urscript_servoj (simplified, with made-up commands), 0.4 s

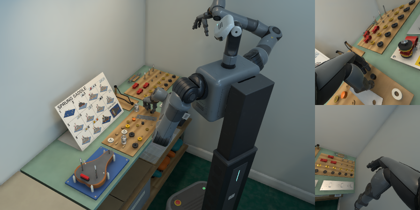R joints 61 87 -32 123 80 -85 53, 551 -254 498, 0 0 -100, 100 0 0, 96, tips 17 -13 122, 29 106 123, 6 107 125, -18 107 121. L joints 3 22 -38 103 -10 -67 53, 513 128 40, 0 -1 -100, -99 -11 0, 30, tips 17 -24 123, 26 -70 124, 6 -70 125, -13 -40 66. Torso joints 756. Base. Camera -789 953 1287, 65 -44 -62, -54 -84 3
right: servoj([1.0595, 1.5144, -0.5590, 2.1525, 1.3954, -1.4751, 0.9179])
right: rq_move(0)
right: set_thumb([0.017, -0.013, 0.122])
right: set_index([0.029, 0.106, 0.123])
right: set_middle([0.006, 0.107, 0.125])
right: set_ring([-0.018, 0.107, 0.121])
left: servoj([0.0530, 0.3772, -0.6709, 1.7992, -0.1667, -1.1704, 0.9249])
left: rq_move(175)
left: set_thumb([0.017, -0.024, 0.123])
left: set_index([0.026, -0.070, 0.124])
left: set_middle([0.006, -0.070, 0.125])
left: set_ring([-0.013, -0.040, 0.066])
set_torso([0.756])
set_base([0.000, 0.000, 0.0000])

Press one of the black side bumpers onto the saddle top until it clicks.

left: servoj([0.0633, 0.3753, -0.6897, 1.7481, -0.1575, -1.1104, 0.9058])
left: set_thumb([0.017, -0.023, 0.123])
left: set_middle([0.006, -0.070, 0.124])
set_base([0.000, 0.000, -0.0001])
